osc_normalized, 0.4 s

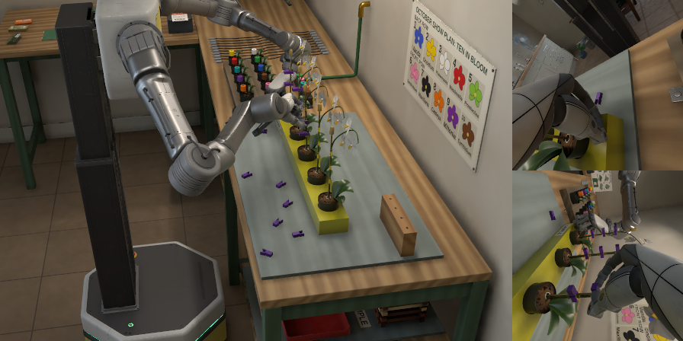R 538 -177 195, 71 14 -69, 0 98 20, 0, tips 18 42 122, 20 65 124, 7 48 68, -11 47 60. L 527 148 64, 11 -17 -98, 87 50 1, 0, tips 19 -46 120, 20 -55 121, 7 -49 67, -11 -47 60. Base. Camera 133 -1901 1163, 12 83 -54, 99 -16 -2

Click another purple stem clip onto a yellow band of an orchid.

[-0.004, 0.000, 0.000, 0.000, 0.000, 0.000, 0.90, -0.009, -0.070, 0.009, -0.007, 0.064, 0.010, 0.000, -0.003, 0.009, 0.000, 0.000, 0.013, 0.000, 0.000, 0.000, 0.000, 0.000, 0.000, 1.00, 0.000, 0.000, 0.000, 0.000, 0.000, 0.000, 0.000, 0.000, 0.000, 0.000, 0.000, 0.000, 0.000, 0.000, 0.000]
